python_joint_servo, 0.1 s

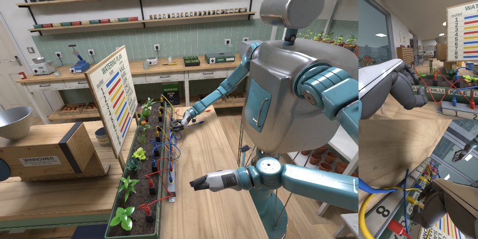R joints 21 36 -46 94 2 -1 -48, 548 -136 71, 98 1 -21, -1 100 0, 5, tips 17 32 107, 18 62 108, 6 44 71. L joints -28 70 -1 130 -28 -35 133, 443 334 170, 63 -43 -65, -76 -50 -41, 12, tips 17 -28 106, 17 -66 108, 6 -44 74. Torso joints 381. Base. Camera 481 696 652, 1 -84 -54, -100 3 -7
right.servo_j([0.367, 0.626, -0.804, 1.643, 0.037, -0.024, -0.833])
right.gripper.move(0.005)
right.move_thumb(0.017, 0.032, 0.107)
right.move_index(0.018, 0.062, 0.108)
right.move_middle(0.006, 0.044, 0.071)
left.servo_j([-0.489, 1.215, -0.018, 2.262, -0.494, -0.607, 2.326])
left.gripper.move(0.012)
left.move_thumb(0.017, -0.028, 0.106)
left.move_index(0.017, -0.066, 0.108)
left.move_middle(0.006, -0.044, 0.074)
torso.move(0.381)
base.move(0.000, 0.000, 0.000)

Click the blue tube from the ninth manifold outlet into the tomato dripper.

right.servo_j([0.324, 0.671, -0.790, 1.735, 0.041, -0.069, -0.825])
right.gripper.move(0.012)
right.move_thumb(0.018, 0.028, 0.107)
right.move_index(0.018, 0.066, 0.108)
right.move_middle(0.006, 0.044, 0.074)
left.servo_j([-0.490, 1.214, -0.017, 2.263, -0.495, -0.607, 2.326])
left.move_thumb(0.017, -0.027, 0.106)
left.move_middle(0.006, -0.044, 0.073)
